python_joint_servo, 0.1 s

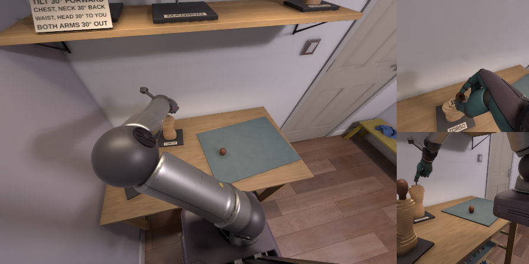R joints -67 44 -60 99 39 19 47, 618 197 250, 29 35 -89, 75 -66 -2, 8, tips 15 30 124, 16 63 126, 7 44 65, -10 41 59, -21 41 53. Torso joints 686. Base. Camera 16 140 805, 61 -13 -78, -21 -98 0
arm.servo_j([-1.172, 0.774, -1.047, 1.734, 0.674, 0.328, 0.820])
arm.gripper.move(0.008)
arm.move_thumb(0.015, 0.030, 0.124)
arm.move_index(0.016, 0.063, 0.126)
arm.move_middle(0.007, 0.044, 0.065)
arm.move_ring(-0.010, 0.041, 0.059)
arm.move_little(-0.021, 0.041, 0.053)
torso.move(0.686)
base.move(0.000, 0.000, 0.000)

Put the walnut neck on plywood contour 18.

arm.servo_j([-1.131, 0.770, -1.003, 1.730, 0.688, 0.324, 0.801])
arm.gripper.move(0.000)
arm.move_thumb(0.016, 0.037, 0.123)
arm.move_index(0.016, 0.056, 0.124)
